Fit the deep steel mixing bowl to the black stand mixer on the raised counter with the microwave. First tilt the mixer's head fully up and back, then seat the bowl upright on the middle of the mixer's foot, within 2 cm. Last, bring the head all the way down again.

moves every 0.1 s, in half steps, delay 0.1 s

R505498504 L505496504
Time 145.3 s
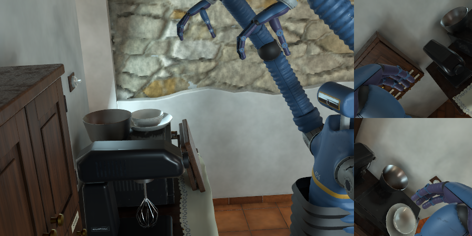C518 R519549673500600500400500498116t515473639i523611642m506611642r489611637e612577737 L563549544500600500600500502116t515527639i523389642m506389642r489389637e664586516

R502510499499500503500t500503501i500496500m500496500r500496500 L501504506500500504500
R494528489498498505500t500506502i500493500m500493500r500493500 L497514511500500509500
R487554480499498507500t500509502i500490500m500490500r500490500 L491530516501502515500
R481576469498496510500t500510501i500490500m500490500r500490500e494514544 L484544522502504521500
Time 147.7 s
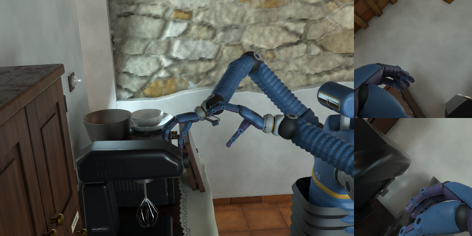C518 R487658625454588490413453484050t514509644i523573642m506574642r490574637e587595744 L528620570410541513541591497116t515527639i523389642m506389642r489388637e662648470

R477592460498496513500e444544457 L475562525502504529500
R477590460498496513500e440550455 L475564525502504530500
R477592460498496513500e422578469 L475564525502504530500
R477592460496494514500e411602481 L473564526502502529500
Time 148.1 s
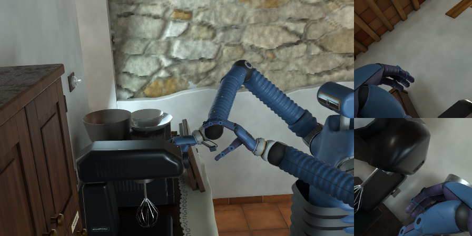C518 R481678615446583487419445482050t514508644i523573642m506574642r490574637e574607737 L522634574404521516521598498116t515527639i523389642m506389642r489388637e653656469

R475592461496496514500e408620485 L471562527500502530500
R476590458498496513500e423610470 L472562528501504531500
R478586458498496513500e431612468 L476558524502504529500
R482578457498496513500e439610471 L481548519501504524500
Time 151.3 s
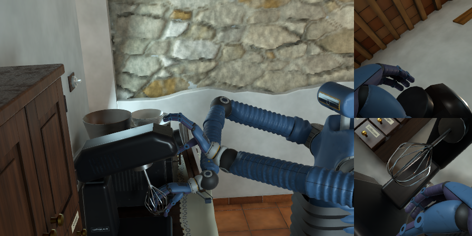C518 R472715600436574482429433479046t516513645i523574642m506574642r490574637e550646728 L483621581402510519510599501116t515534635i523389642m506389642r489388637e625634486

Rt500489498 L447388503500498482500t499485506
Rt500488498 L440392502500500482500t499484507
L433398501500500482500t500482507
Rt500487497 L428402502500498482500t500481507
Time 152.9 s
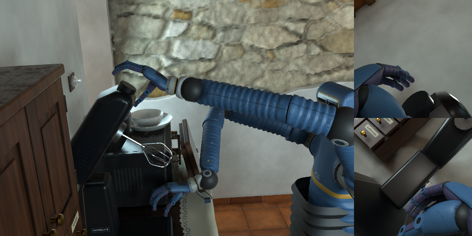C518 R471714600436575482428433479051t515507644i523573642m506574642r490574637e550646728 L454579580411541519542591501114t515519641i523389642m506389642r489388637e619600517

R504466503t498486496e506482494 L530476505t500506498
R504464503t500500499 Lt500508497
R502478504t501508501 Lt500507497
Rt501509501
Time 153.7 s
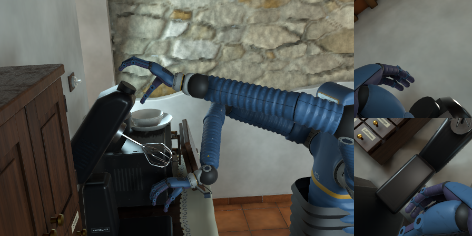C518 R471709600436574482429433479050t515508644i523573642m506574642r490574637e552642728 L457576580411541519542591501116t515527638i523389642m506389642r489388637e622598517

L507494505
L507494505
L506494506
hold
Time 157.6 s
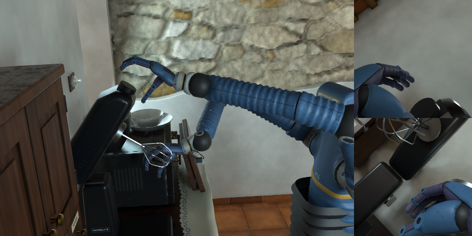C518 R465671615438577488424436485050t515509644i523573642m506574642r490574637e565620740 L457576581411541519542591501116t515527638i523389642m506389642r489388637e623598517

R483404559501506497500e527468522
R482406559501506497500e524472519
R480408560501506497500e523476517
R478408561501508497500e520480517
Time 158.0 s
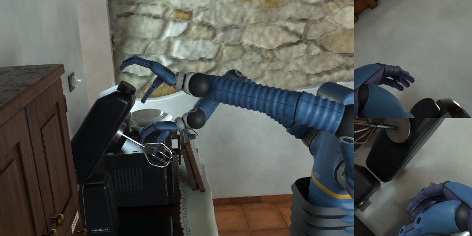C518 R460651627439579491422439488050t515509644i523573642m506574642r490574637e571613746 L458576581411541519542591501116t515527638i523389642m506389642r489388637e623598517

R477412564501508497500e518482513
R475412563501508497500e516484509
R470412563501506497500e512488505
R466416563501506497500e507492501
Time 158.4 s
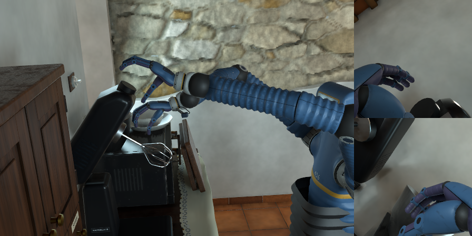C518 R455633641441581494420441492050t515509644i523574642m506574642r490574637e576609749 L458576581411541519542591501116t515527638i523389642m506389642r489388637e623598517

R464422560499506498500e502496495
R464432553499506498500e496500488
R471452540
R481466528500504500500
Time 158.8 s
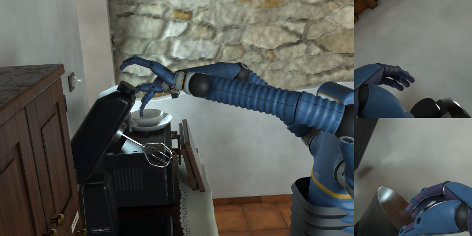C518 R447619651443582496418443495050t515509644i523573642m506574642r490574637e577607749 L458576581411541519542591501116t515527638i523389642m506389642r489388637e623598517

R491482516
hold
hold
hold
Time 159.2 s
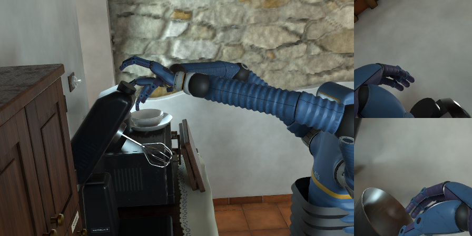C518 R444615655443582498418443497050t515509644i523573642m506574642r490574637e577608748 L457576581411541519542591501116t515527638i523389642m506389642r489388637e623598516

hold
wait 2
R506496503
hold
hold
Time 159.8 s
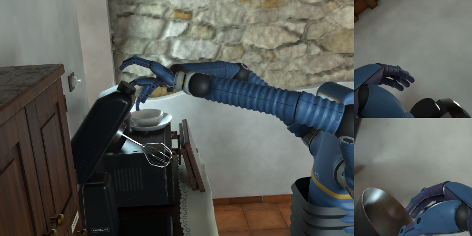C518 R445615655443582498418443497050t515509644i523574642m506574642r490574637e577607749 L457576581411541519542591501116t515527638i523389642m506389642r489388637e623598517

hold
hold
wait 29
R499518503t500503500i500498500m500498500r500497500
R496540502t500505500i500495500m500495500r500495500
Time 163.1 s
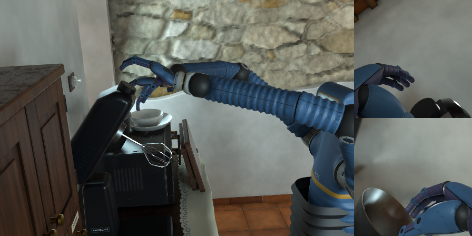C518 R445615655443582498418443497050t515509644i523573642m506574642r490574637e576608749 L458576581411541519542591501116t515527638i523389642m506389642r489388637e623598517

R492558502t500505500r500495500e482520500
R492566502t500505500i500495500m500495500r500495500e482520500
R492570502t500505500i500495500m500495500r500495500e479524500
R492570502500502500500t500505500i500495500m500495500r500495500
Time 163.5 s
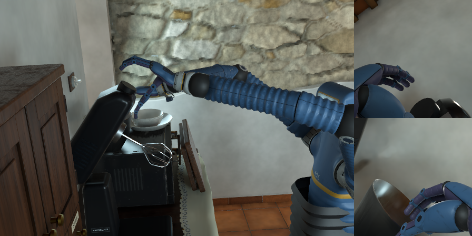C518 R443627654443582498418442497038t515516644i523568642m506569642r490569637e575611750 L457576581411541519542591501116t515527638i523389642m506389642r489388637e623598517

R496552500t500505500i500495500m500495500r500495500
R498534501t500505500i500495500m500495500r500495500
R502514504t499505500i500495500m500495500r500495500
R504502503t499505500i500495500m500495500r500495500
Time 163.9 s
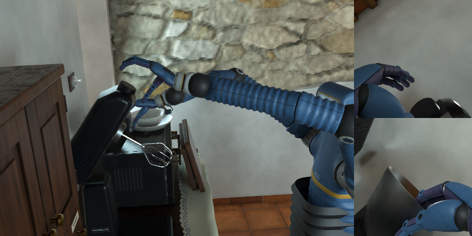C518 R441640654443582498418443498023t515523644i523561642m506561642r490561637e571615752 L457576581411541519542591501116t515527638i523389642m506389642r489388637e623598516

R504496503t500505500i500495500m500495500r500495500
Rt500504500i500495500m500495500r500495500
Rt500504499i500495500m500495500r500495500
Rt500504499i500495500m500495500r500500499
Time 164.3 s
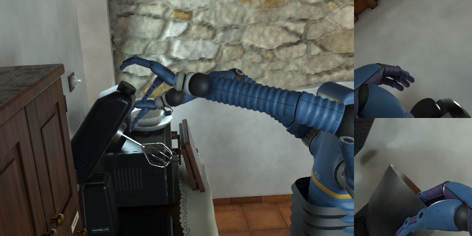C518 R441640654443582498418443498012t515528644i523555642m506555642r490556638e571615752 L458576581411541519542591501116t515527638i523389642m506389642r489388637e623598516

Rt500504499i500495500m500495500r500502500
Rt500505499i500495500m500495500r500502500
Rt500501500i500499500m500499500
Rt501509499i499495497m500498498r500499499
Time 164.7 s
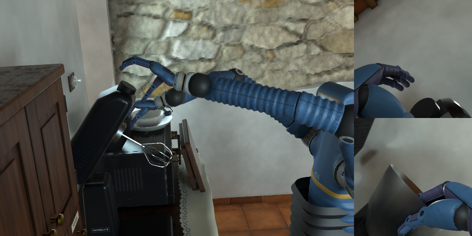C518 R441640654443582498418443498001t515534644i524550643m506550643r490556638e571615751 L457576581411541519542591501116t515527638i523389642m506389642r489388637e623598516

Rt501519498i497490495m500495497r500498499
Rt502526496i497487493m500493496r500497499
hold
R504492503t503525496i497485494m499491496
R504474503
R504454503e503490485
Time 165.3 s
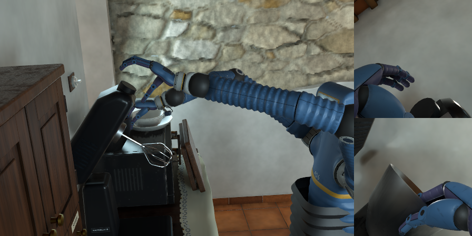C518 R441640654443582498418443498000t515536643i523550642m506551642r490554637e571615751 L457576581411541519542591501116t515527638i523389642m506389642r489388637e623598516

R505448504e504486482
R505456504
R504472503
hold
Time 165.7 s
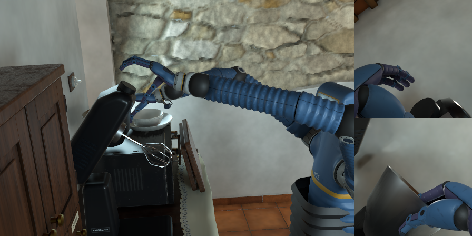C518 R441632654443582498418443498000t514536643i523549643m505550643r490554637e573612750 L458576580411541519542591501116t515527638i523389642m506389642r489388637e623598516

hold
R503496505
hold
hold
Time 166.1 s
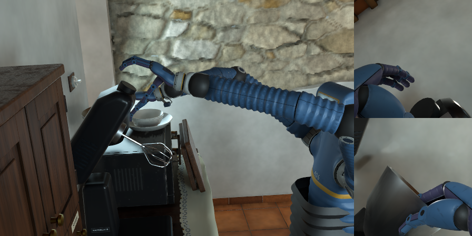C518 R441631654443582498418443498000t514536643i523549643m505550643r490554637e573612749 L457576581411541519542591501116t515527638i523389642m506389642r489388637e623598517

hold
R505492502
hold
hold
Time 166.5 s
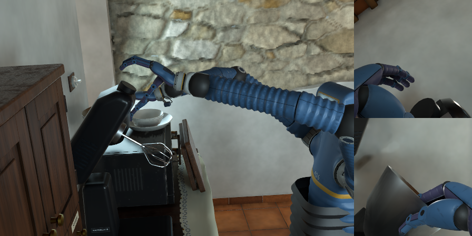C518 R441630654443582498418443498000t514536643i523549643m505550643r490554637e573612749 L458576581411541519542591501116t515527638i523389642m506389642r489388637e623598516

hold
R505496504
hold
hold
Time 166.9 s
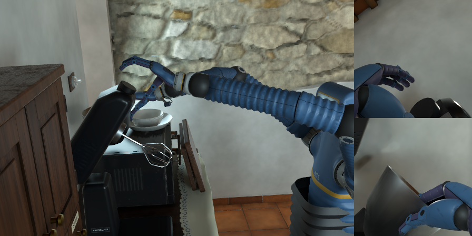C518 R441630654443582498418443498000t514536643i523549643m505550643r490554637e573612749 L458576581411541519542591501116t515527638i523389642m506389642r489388637e623598516

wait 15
Rt505525496i497486493m500491495r500497499
hold
hold
hold
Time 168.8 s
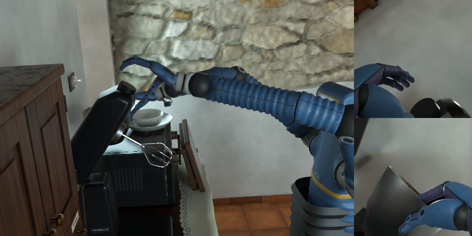C518 R441630654443582498418443498000t515535643i523549643m506550642r490553637e573612749 L458576581411541519542591501116t515527638i523389642m506389642r489388637e623598516

hold
R525494491500500504500
R551494480
R575492467e518478500
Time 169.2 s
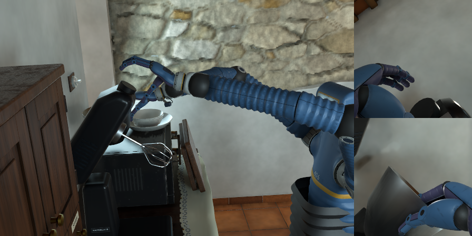C518 R444630653442582498418442498000t515535643i523549643m506550642r490553637e575611750 L457576581411541519542591501116t515527638i523389642m506389642r489388637e623598516

R593492458e522472495
R603494450e523472492
R604496452e520474491
R602496453499500503500e521472489
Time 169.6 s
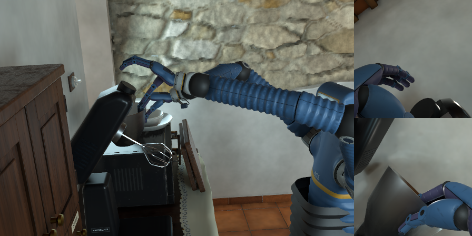C518 R463630643442581498419442498000t515535643i523549643m506550642r490553637e581604751 L458576580411541519542591501116t515527638i523389642m506389642r489388637e623598516

R600496454e520472487
R602498453e520474483
R603500455498500501500e520474478
R603504455e519476476
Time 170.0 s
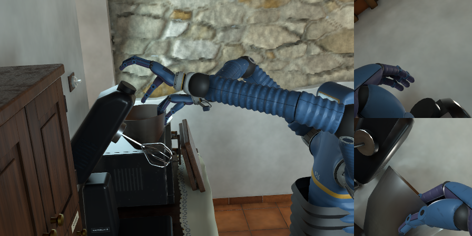C518 R485630632441581498420441498000t515535643i523549643m506550642r490553637e587597748 L457576581411541519542591501116t515527638i523389642m506389642r489388637e623598517

R603506455499500503500e517476473
R601514456e516476471
R600522458t503526496e514478467
R597534465e511482469
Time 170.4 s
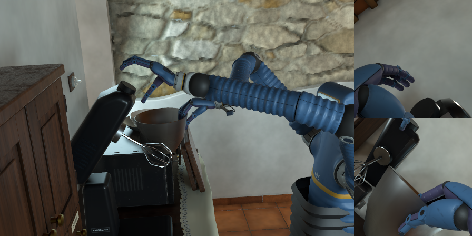C518 R503633623440580497420440498000t515535643i523549643m506550642r490553637e590593745 L458576581411541519542591501116t515527638i523389642m506389642r489388637e623598517

R592548469499500503500e506488468
R581564473e497494463
R567576476499500503500e487502459
R544590477e475512452
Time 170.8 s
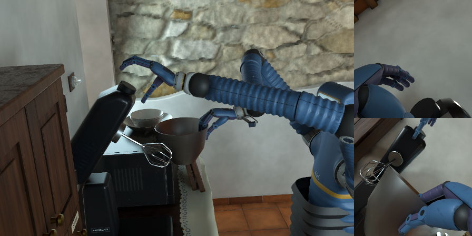C518 R522644616439579497421439499000t515535643i523549643m506550642r490553637e593589738 L458576581411541519542591501116t515527638i523389642m506389642r489388637e623598517

R521598475499500503500e462522445
R490596469e453532437
R463586461e447540433
R444574455499500503500e446546431
